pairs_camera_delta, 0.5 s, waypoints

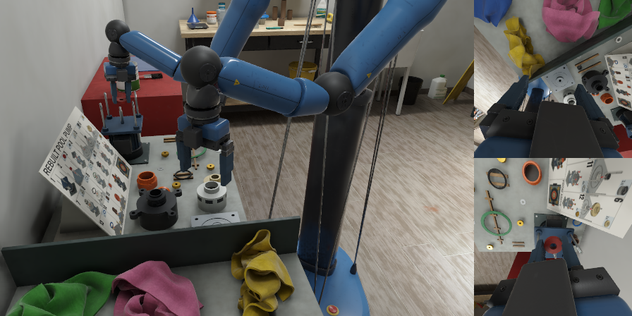R -400 -205 1233, -12 85 51, -89 14 -43, 35. L -68 28 759, -1 86 50, -86 -27 44, 94. Base. Camera 724, 1 -86 -50

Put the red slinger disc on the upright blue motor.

R: position x=-41 y=-17 z=+87 rotation rx=+0.1 ry=-7.1 rz=-11.6 grip=-13 | L: position x=+0 y=+0 z=+0 | base forward=+0 left=+0 turn_left=+0.0
